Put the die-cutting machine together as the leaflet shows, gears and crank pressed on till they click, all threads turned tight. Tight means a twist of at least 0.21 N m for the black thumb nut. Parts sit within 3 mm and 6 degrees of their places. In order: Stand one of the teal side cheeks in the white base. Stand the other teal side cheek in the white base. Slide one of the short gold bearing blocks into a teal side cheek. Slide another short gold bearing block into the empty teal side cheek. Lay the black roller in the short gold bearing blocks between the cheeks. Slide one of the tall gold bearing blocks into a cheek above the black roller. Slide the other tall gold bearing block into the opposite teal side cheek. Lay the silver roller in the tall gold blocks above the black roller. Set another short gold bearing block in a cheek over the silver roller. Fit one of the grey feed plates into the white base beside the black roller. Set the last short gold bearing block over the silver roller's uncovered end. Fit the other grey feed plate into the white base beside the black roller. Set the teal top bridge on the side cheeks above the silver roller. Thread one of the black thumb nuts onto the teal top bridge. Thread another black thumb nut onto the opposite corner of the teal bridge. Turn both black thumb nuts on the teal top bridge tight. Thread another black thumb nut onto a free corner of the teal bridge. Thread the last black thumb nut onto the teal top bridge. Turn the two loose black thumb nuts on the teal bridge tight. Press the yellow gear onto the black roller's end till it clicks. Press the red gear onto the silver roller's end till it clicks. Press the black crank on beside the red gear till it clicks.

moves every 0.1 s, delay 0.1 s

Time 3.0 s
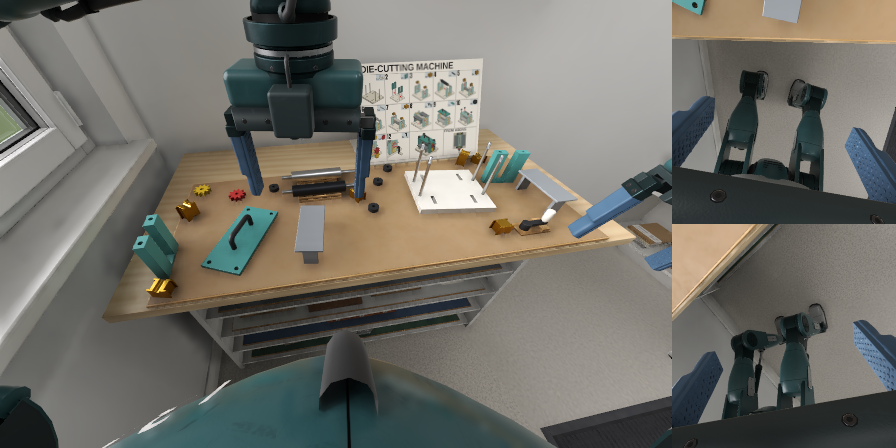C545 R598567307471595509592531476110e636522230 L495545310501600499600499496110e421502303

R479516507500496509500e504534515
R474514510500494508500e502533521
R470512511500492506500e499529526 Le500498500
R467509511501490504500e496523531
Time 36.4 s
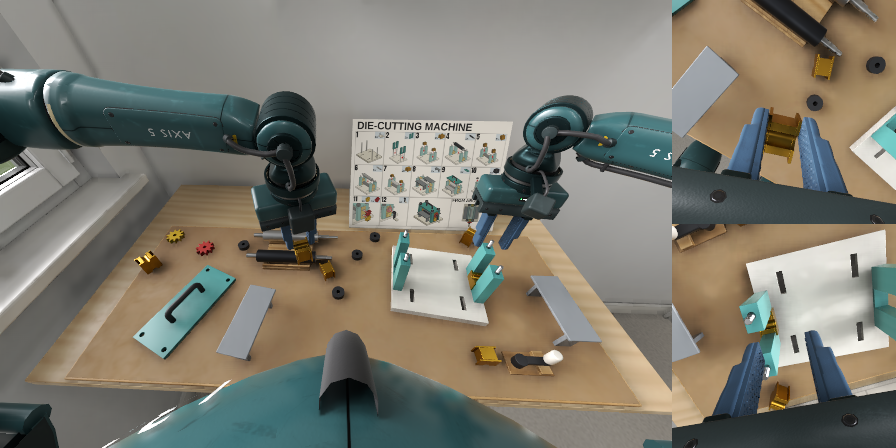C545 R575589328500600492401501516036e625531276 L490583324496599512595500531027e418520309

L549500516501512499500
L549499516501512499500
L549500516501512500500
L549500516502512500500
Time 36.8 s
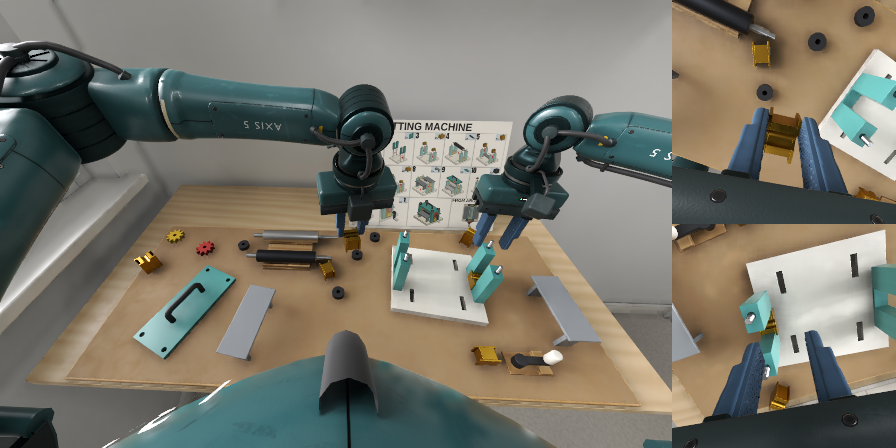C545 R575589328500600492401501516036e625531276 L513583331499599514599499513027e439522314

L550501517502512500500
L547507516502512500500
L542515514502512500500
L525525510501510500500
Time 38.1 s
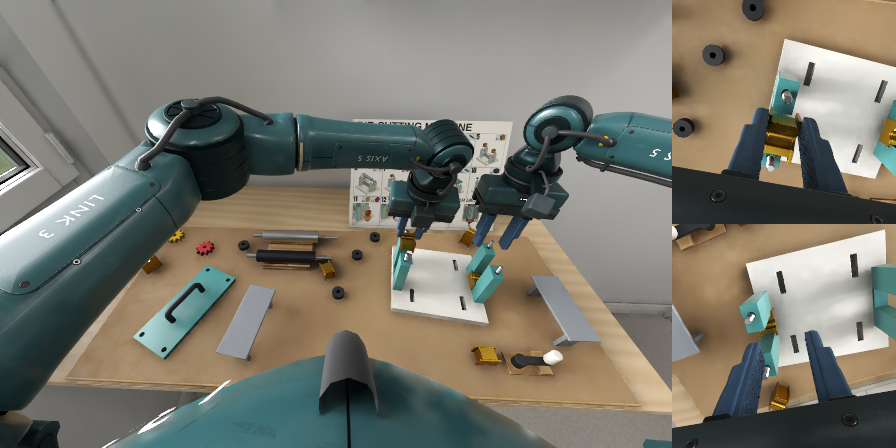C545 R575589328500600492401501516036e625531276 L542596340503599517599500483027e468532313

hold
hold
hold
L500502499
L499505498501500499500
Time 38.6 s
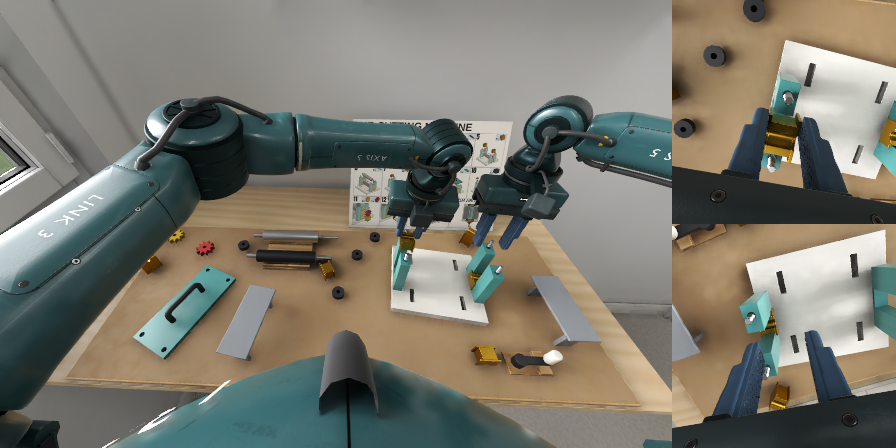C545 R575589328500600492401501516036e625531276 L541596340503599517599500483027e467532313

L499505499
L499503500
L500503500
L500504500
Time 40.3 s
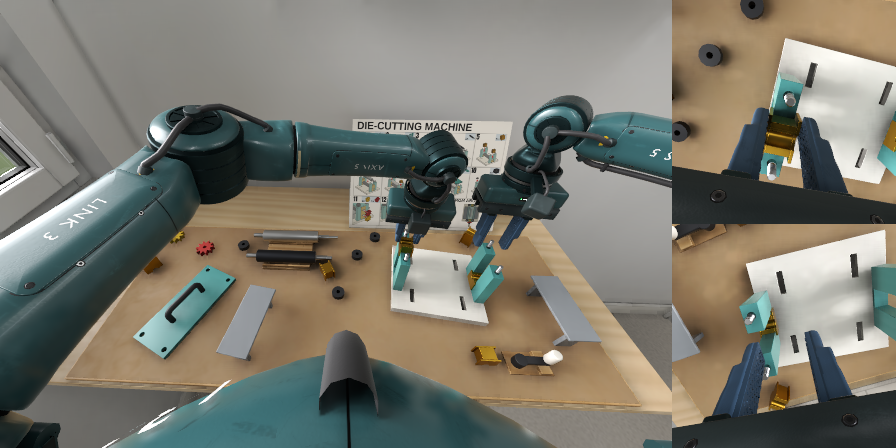C545 R575589328500600492401501516036e625531276 L541600340504598518599499483027e467534313

L500537499
L500540499
L501533499
L500521500
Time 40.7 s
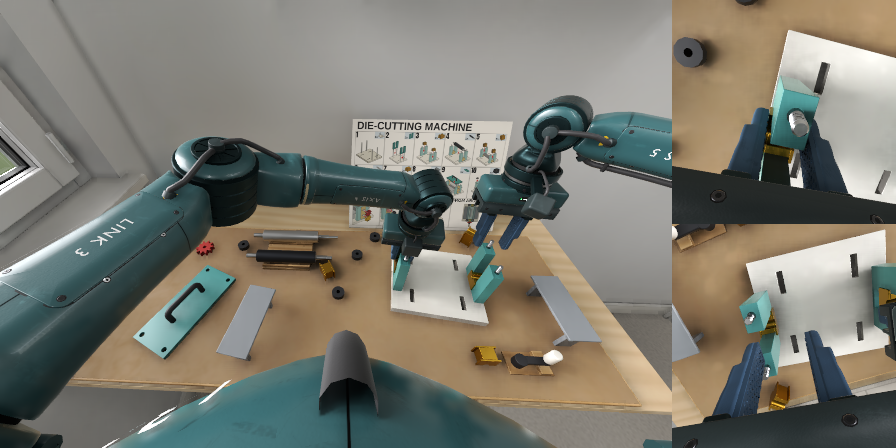C545 R575589328500600492401501516036e625531276 L541616339504598518599500483027e469542312

L500510500
hold
hold
hold
R500500500500500500511 L500499500500500500510
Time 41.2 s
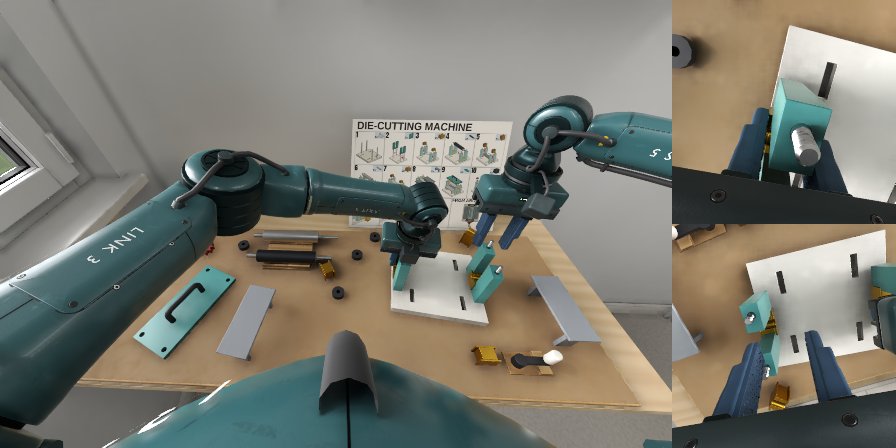C545 R575589328500600492401501516036e625531276 L541621339504598518599499483027e469546312

L500499500500500500508
hold
hold
L500492500
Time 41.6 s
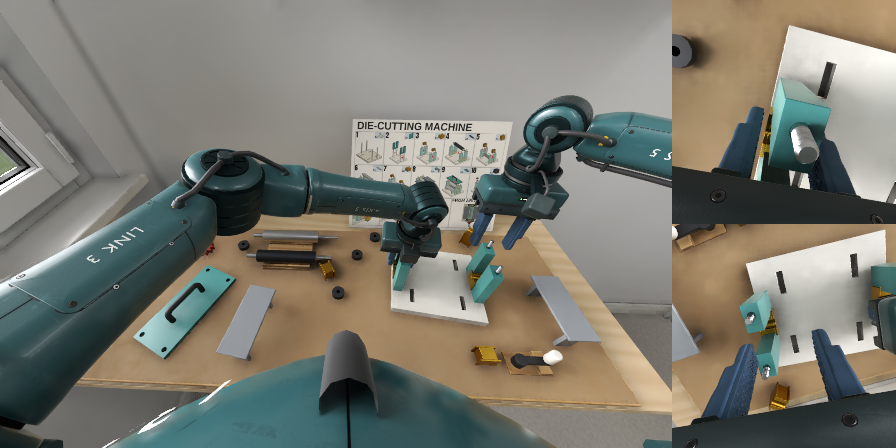C545 R575589328500600492401501516047e625531276 L541620339504598518599499483035e469546312

L500477500
L499463500
L497453499
R493501502500503500500 L487454494
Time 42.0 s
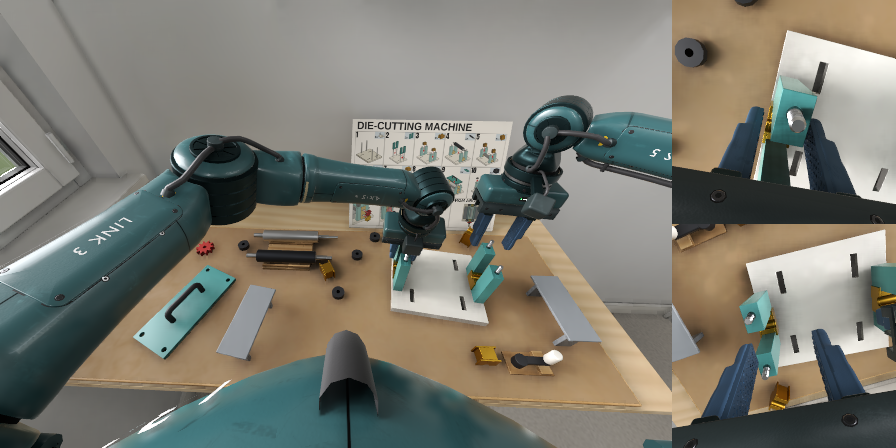C545 R575589328500600492401501516047e625531276 L541611339504598518599499483035e468540313

R479503504500508500500 L471464486
R465504507501513500500 L459474481
R456505509501517501500 L454481479e452478502
R451507510501520501500 L451487477e451482499
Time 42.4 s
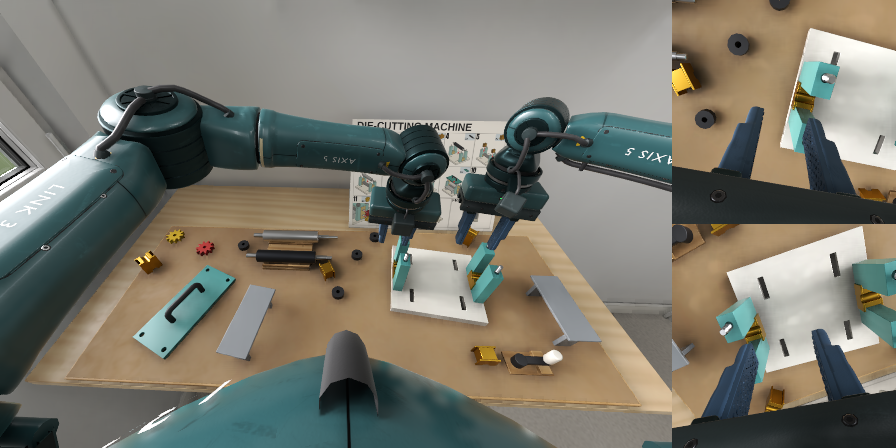C545 R566590330499600493404501527047e621531281 L530594334504598518599499483035e454529315

R450508510500520501500 L450493477
R449507510500520501500 L450499477
R449506510500521501500 L450505476
R450507510500520502500 L451511476500500501500
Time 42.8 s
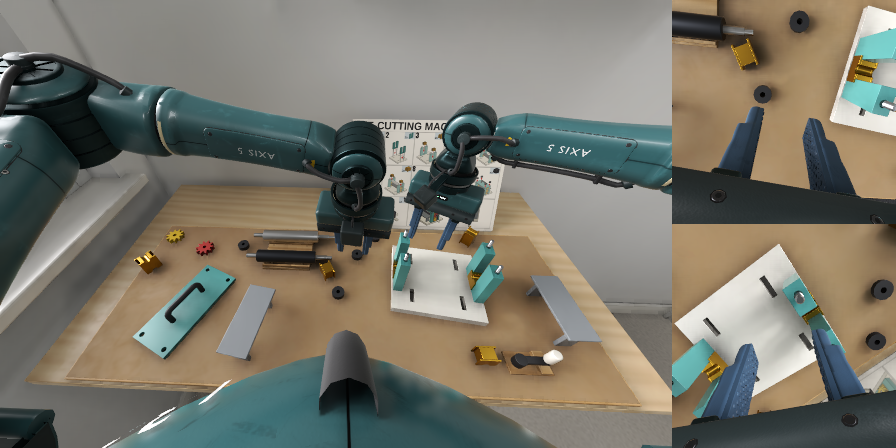C545 R544593334495600494416499555047e609532294 L508590324504598518599499483035e432523313

R450507510500520502500 L452517477
R450507511500520502500e462500520 L456521479
R450508511500520502500 L461522482
R450510510500520501500 L473517487
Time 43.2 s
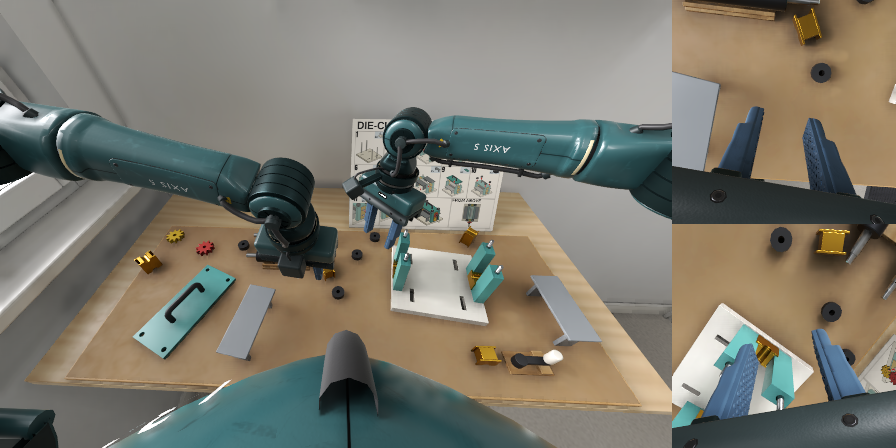C545 R522596339491600496437498578047e592533304 L488597314503598518599500483035e413526308

R450512510499520502500 L488508494
R451515510499520502500
R454517510499520502500
R454520510499520503500
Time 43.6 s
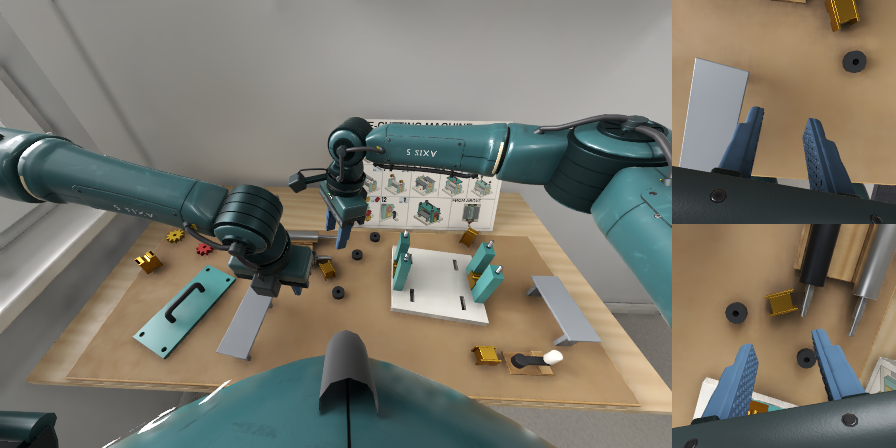C545 R500601344488599498463498593047e573536311 L481601311503598518599500483035e406528305

R454522510499520503500
R457521509499519502500
R462519508499517502500
R473514506499512502500
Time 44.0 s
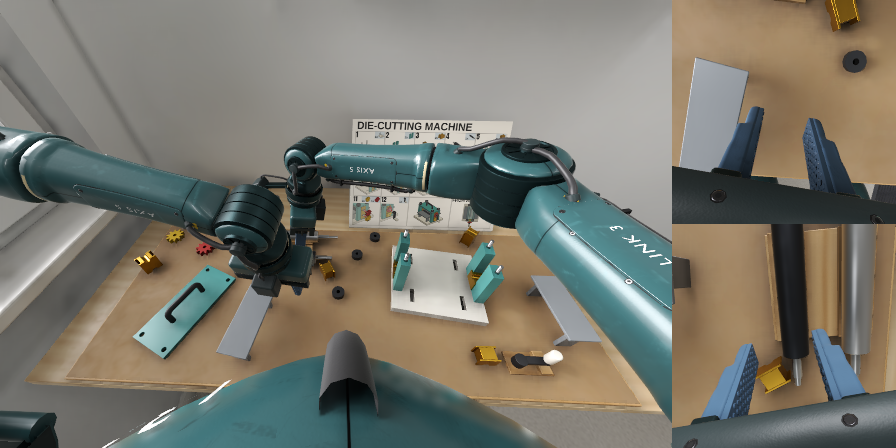C545 R479610347484599500493499600047e553543311 L481601311503598518599500483035e406528305

R489506503500505501500
hold
hold
hold
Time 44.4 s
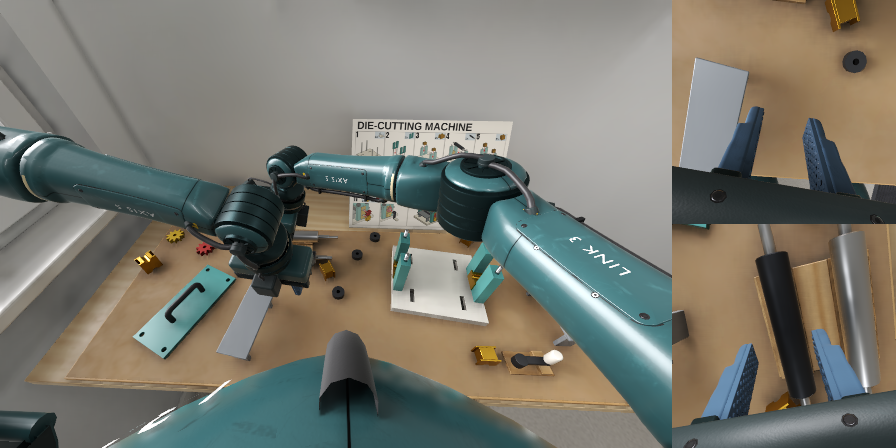C545 R472614349483598501504500600047e545546310 L481601311503598518599500483035e406528305

hold
R501508501
R501517502
R501522501
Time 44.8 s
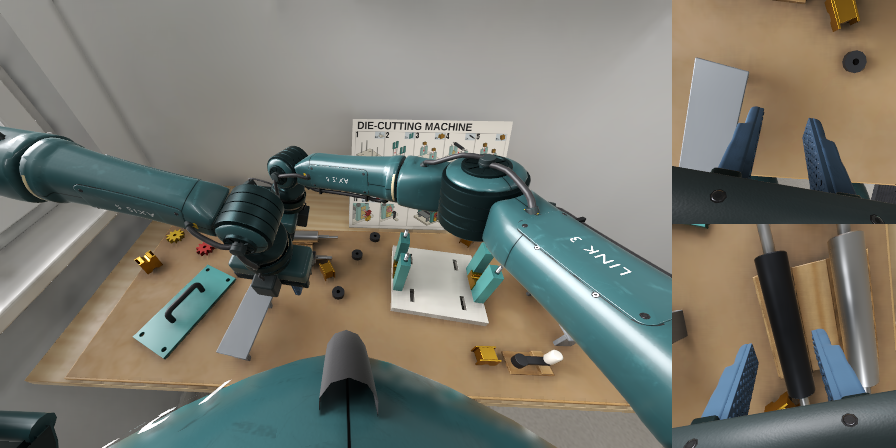C545 R473615349483598501504500600047e545547310 L481601311503598518599500483035e406528305

R501522501
R501519501
R500513500
R499506499
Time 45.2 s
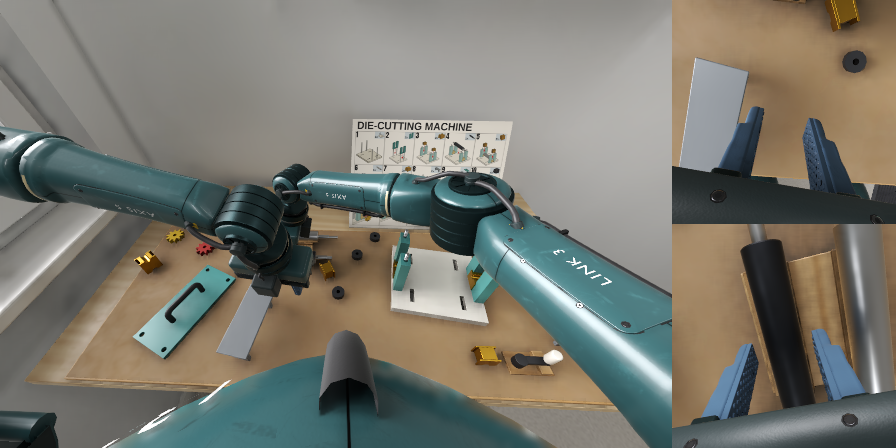C545 R473625350483598501504500600047e543552308 L481601311503598518599500483035e406528305

hold
R500500500
hold
R500500500500500500460
R500500500500500500460
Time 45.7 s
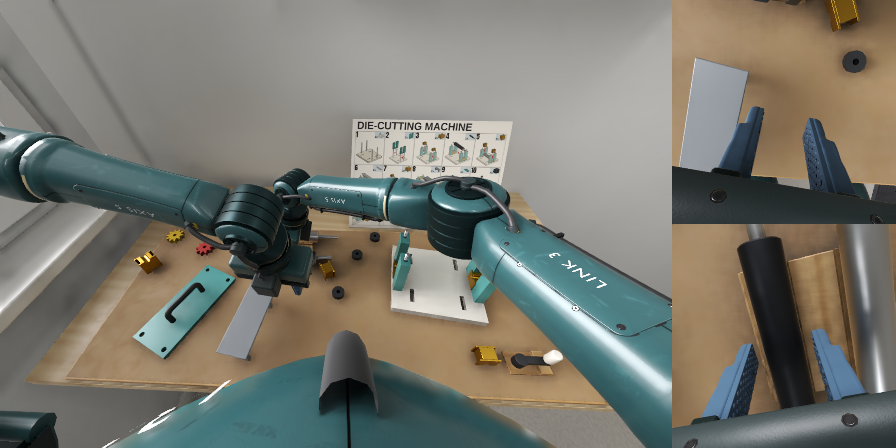C545 R473626350483598501504500600047e543553308 L481601311503598518599500483035e406528305

R500500500500500500460
R500500500500500500463
hold
hold
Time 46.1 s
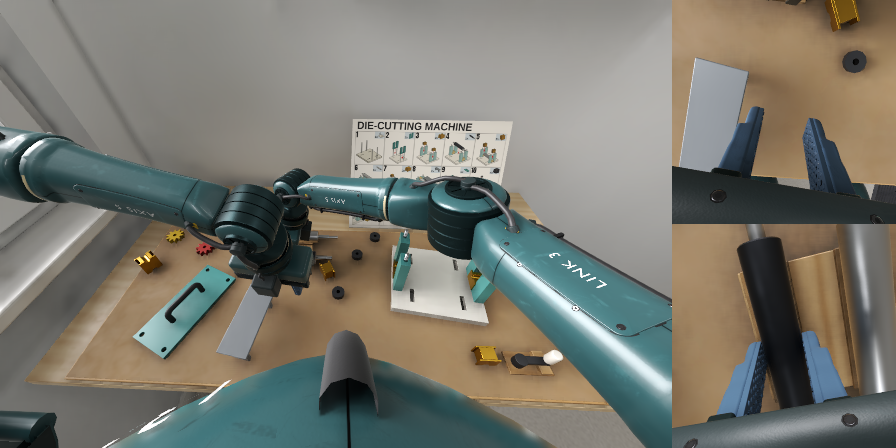C545 R473626350483598501504500600031e543553308 L481601311503598518599500483035e406528305

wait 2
R500494500
R500487500
R500481501500500500500
R500480500 L500499499
R500485500
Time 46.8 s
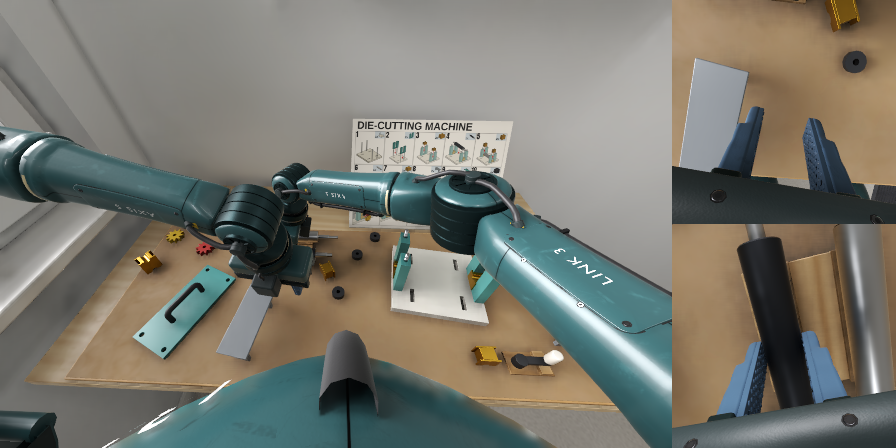C545 R473622349483599501504500600031e544551309 L481601311503598518599500483035e406528305

hold
R500497500
hold
hold
B500495500
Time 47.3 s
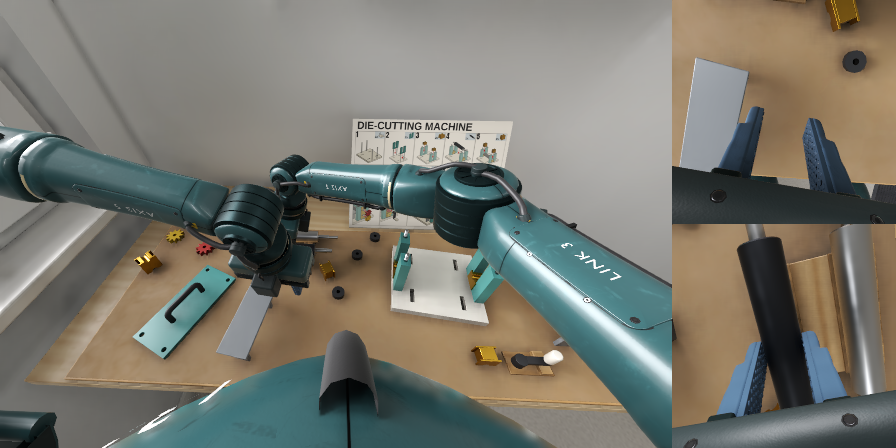C545 R473619349483599501504500600031e544549309 L481601311503598518599500483035e406528305

B500487501
B500479501
B500474501
B500472501
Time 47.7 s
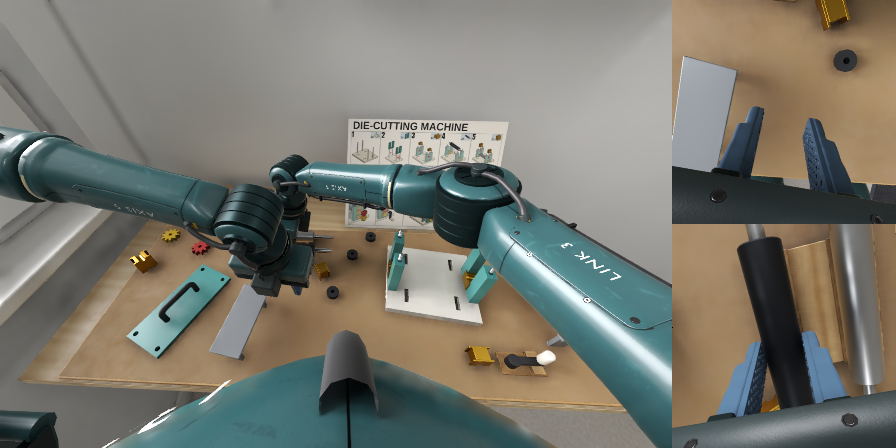C545 R473619349483599501504500600031e545549309 L481601311503598518599500483035e407528305

B500474501
B500479501
B500488501
hold
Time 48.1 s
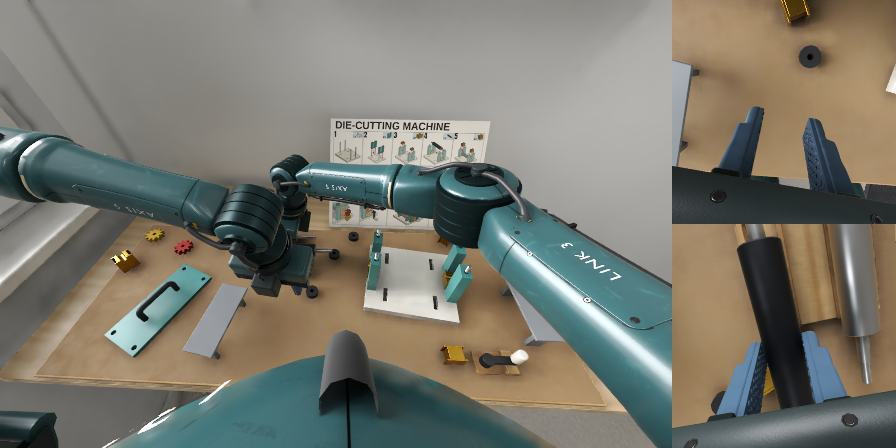C545 R473619349483599501504500600031e544549309 L481601311503598518599500483035e406528305

hold
hold
hold
hold
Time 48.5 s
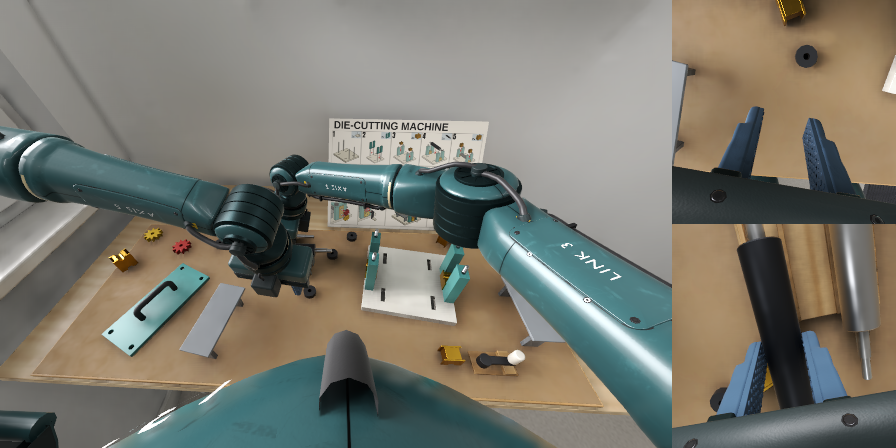C545 R473619349483599501504500600031e545549309 L481601311503598518599500483035e407528305

hold
hold
R508487498502488499500 L487501504499491499505
R516475496504475497500 L473503508498482497500
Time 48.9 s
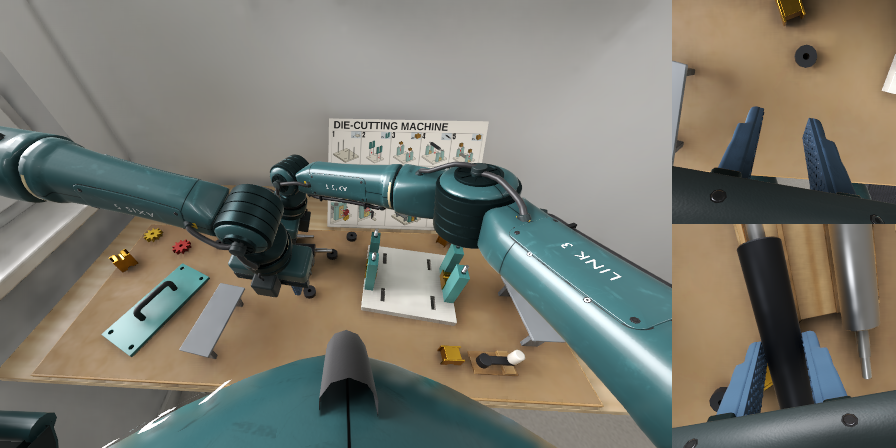C545 R473619349483599500501500600031e544549309 L480601311503598518599500484035e406528305

R520468496505467496500 L461505511498474496500
R520467495504464496500 L455506514498470496500
R522465496503463496500 L451506515497468495500
R523466495503463496500 L451506515497467495500
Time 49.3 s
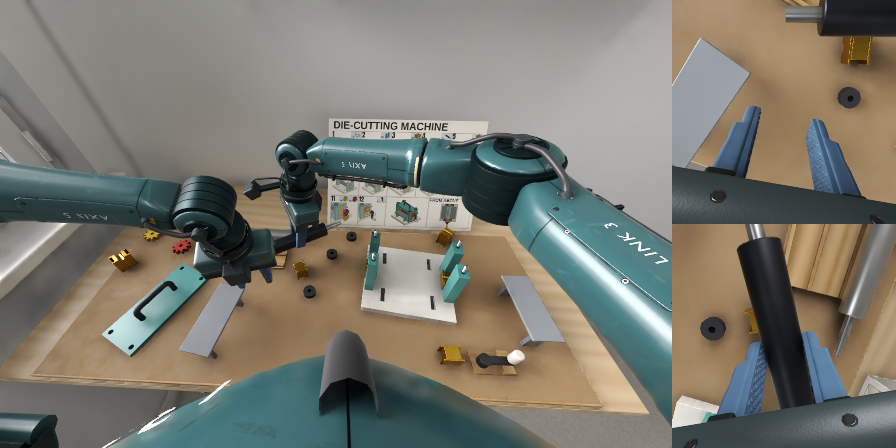C545 R482605348489599500452495588031e552541311 L463603317503599515596494526040e392531294

R525467494503463497500 L452506514497467496500e475502468
R528469494502462497500 L452505514497467497500e479502470
R532474494501462496500 L452505515498467498500e483505473
R533479493501463496500 L453506515498468498500e486505476
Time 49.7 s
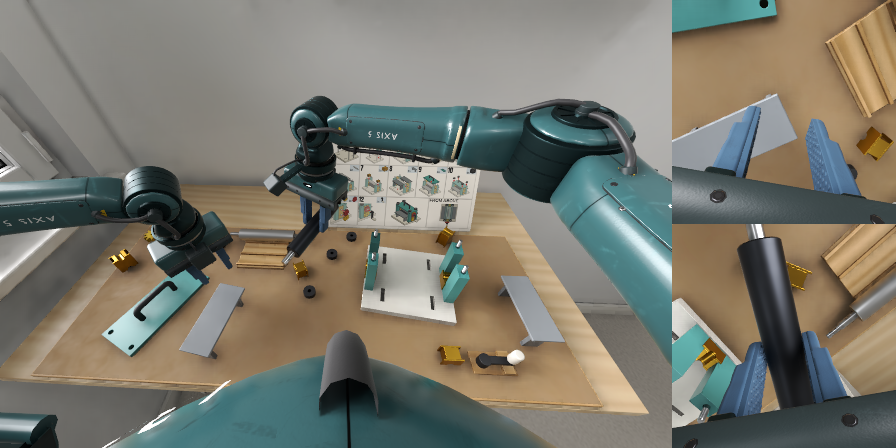C545 R494592345495600499412496547031e562533311 L441606324502599511571490570040e380534279

R536483492500462496500 L452506515498467497500e490503480
R538488491499462496500 L452505514498467497500
R539493492499463497500 L453505514497468498500
R540496492499463497500 L452506515497467499500
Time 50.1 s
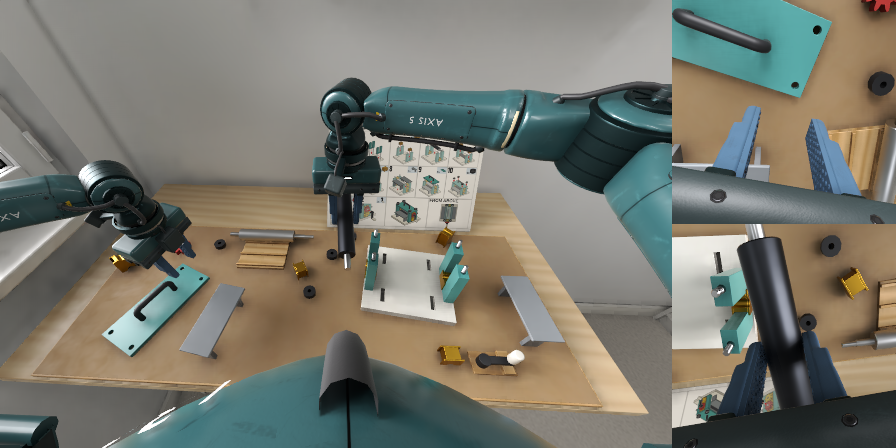C545 R510587342502600499400502491031e574529310 L420609331502600508528492596040e374536270

R539498492498463496500 L453506515498467499500
R539499491497463496500 L453505514498467499500
R539501491496462497500 L452505514498467499500
R538503492495463497500 L453505515498468500500
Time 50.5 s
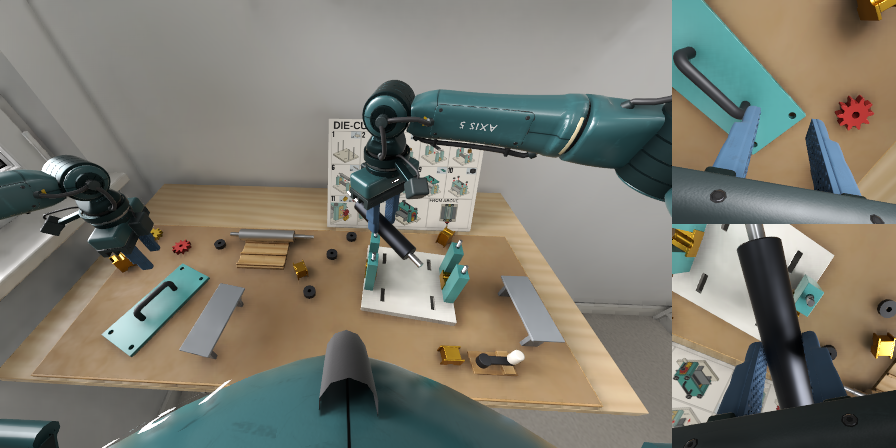C545 R527587338509600499422506438031e589529306 L399611338501600504477496597040e373537267

R536509492495463496500 L453506515498468500500
R533516493495464496500 L453506514498467500500e505500513
R524522495495470497500 L459505512499471501500e506500515
R516524497496476498500 L465503511499476501500
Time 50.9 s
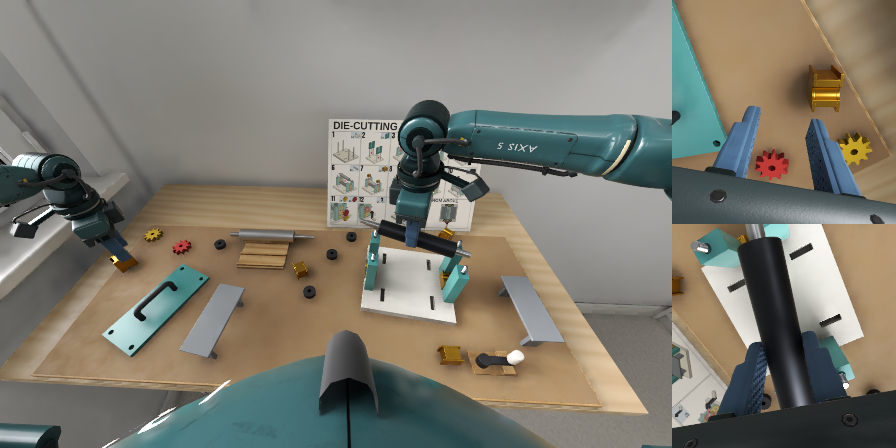C545 R543593335515599498466503406031e599531300 L378614345501600501433500574040e375538271

R508516497497486499500 L479502507499486501500
L494501502
hold
L500500499501500500500
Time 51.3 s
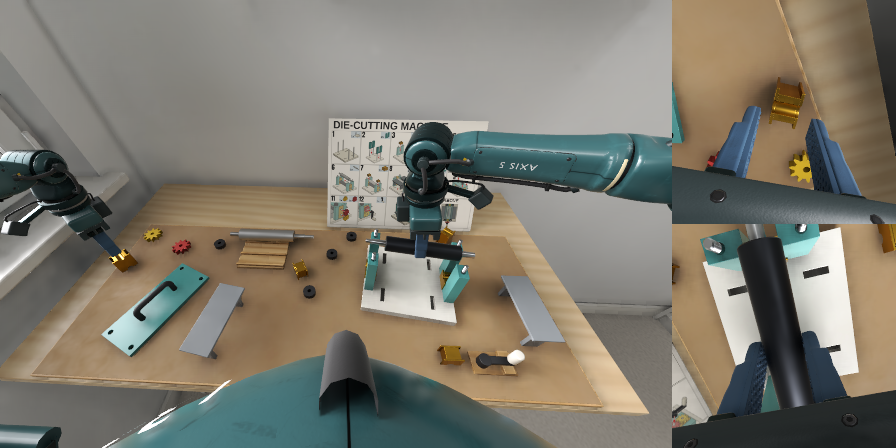C545 R546599334517599497483500401031e602534299 L371614347500600500421500561040e377539275

hold
R499500500e498497501 L500501500
R498512501e497501502 L499507501
R497525501500500499500 L499515501
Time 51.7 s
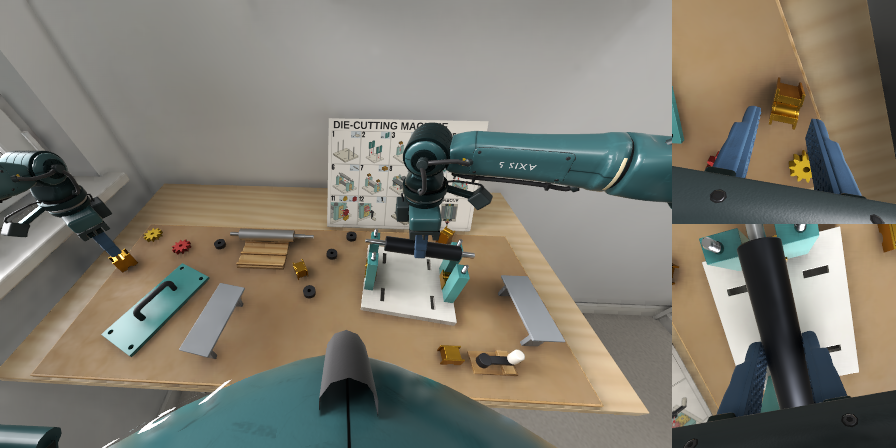C545 R545600334517599497483500402031e602534299 L371615347500600500421500561040e377539275

R497533501 L499520501
R496533501 L500521501
R498525500 L500517500
R499516500 L500512500
